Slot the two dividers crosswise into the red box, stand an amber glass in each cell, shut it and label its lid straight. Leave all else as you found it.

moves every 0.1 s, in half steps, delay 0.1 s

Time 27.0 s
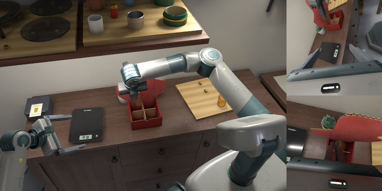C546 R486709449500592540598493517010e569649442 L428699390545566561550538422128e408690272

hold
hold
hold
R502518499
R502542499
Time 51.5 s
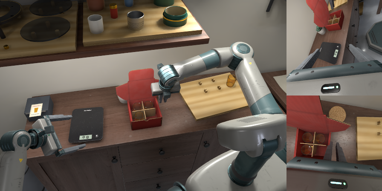C546 R526716451498594534599497515014e608650455 L428699390545566561550538422128e408690272

R632490557499504502500
R630490557499504504500
R630492557
R631496559499504502500
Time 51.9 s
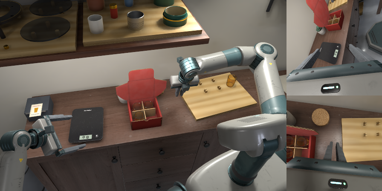C546 R550714462496594534599499512014e640652454 L428699390545566561550538422128e408690272

R631498559499504502500e637522465
R632498557499504502504
R630498557499504504500
R630500557
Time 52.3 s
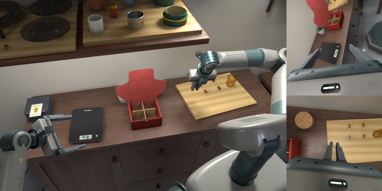C546 R570714471495594533599501511016e658655449 L428699390545566561550538422128e408690272

R631500559499504502500
R631500559499504502500e604524440
R630500557501504504500
R630500557
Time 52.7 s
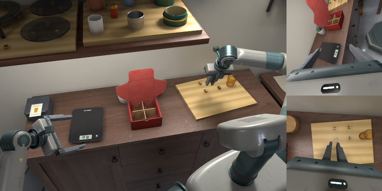C546 R594714482494594532600503509018e682662437 L428699390545566561550538422128e408690272

R630502557499504502500
R629502558499504502500
R629502558499504502500
R626500556501504502508
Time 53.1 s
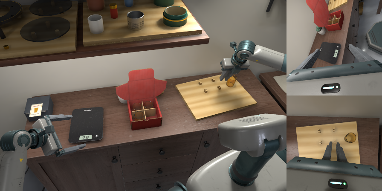C546 R616715492493594532600505507018e695667427 L428699390545566561550538422128e408690272

R608500547
R584500534501502502500
R551498519
hold
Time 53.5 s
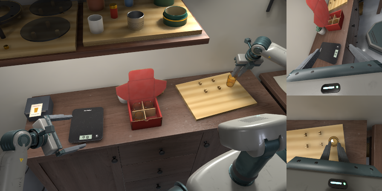C546 R633715499492594532600507505026e700669421 L428699390545566561550538422128e408690272

R508498502
hold
hold
R501498498
hold
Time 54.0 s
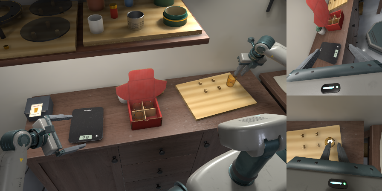C546 R636715500492594532600507505026e701669420 L428699390545566561550538422128e408690272

hold
hold
hold
R499498498
R497498497
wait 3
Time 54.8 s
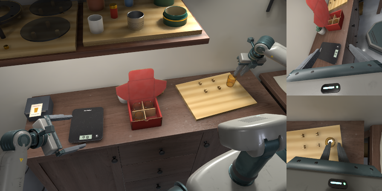C546 R635715500492594532600507505026e701669420 L428699390545566561550538422128e408690272

R499514502
R498530508
R497542510
R497546510
R498544508
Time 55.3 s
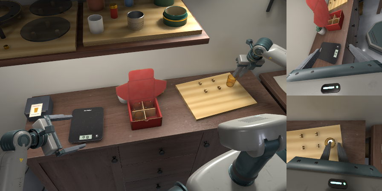C546 R635720502492594532600507505026e700670421 L428699390545566561550538422128e408690272

R498538506500500500500e495500505
R499524502
R500510500
hold
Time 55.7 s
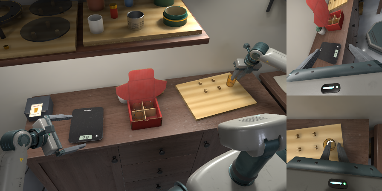C546 R634726503492594532600507505026e700671421 L428699390545566561550538422128e408690272

R501500498500500500496
hold
hold
R501498498500500500496
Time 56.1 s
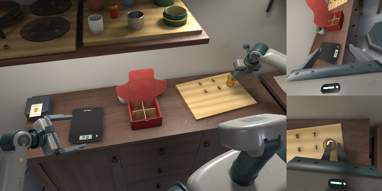C546 R634727503492594532600507505022e700671421 L428699390545566561550538422128e408690272

hold
R501498498500500500496
hold
R500498500500500500496
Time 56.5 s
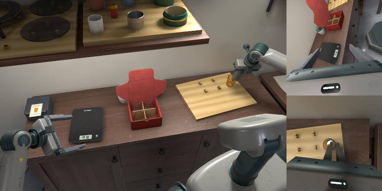C546 R634727503492594532600507505014e700671421 L428699390545566561550538422128e408690272

hold
R501498498500500500497
hold
hold
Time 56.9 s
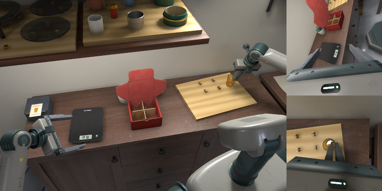C546 R634727503492594532600507505008e700671421 L428699390545566561550538422128e408690272

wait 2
R502474499
R501446498
R493414494
R479400486
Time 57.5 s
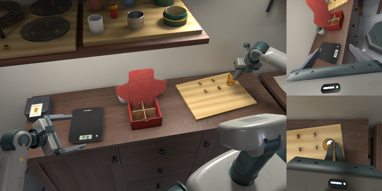C546 R634723503492594532600507505008e700670422 L428699390545566561550538422128e408690272

R448410470502498501500
R416434456
R395462442500496500500e459472537
R382480436e452472543
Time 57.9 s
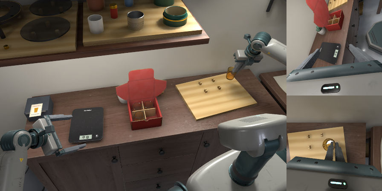C546 R627709499492594533600507506008e697666425 L428699390545566561550538422128e408690272

R379492433500496500500e447470544
R377496431
R379496431499496502500
R379496431498496501500
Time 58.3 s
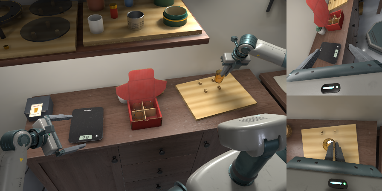C546 R606707488491594533599506508008e688661432 L428699390545566561550538422128e408690272

R379498431498496501500
R377498431500496500500e407470554
R377498433500496500500e400468552
R377500433500496500500e394466549
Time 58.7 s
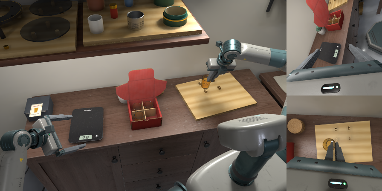C546 R583706476491594532599506510008e670655443 L428699390545566561550538422128e408690272

R379502431499496502500
R379502431499496502500
R379502431499496502500
R379502433499494502500
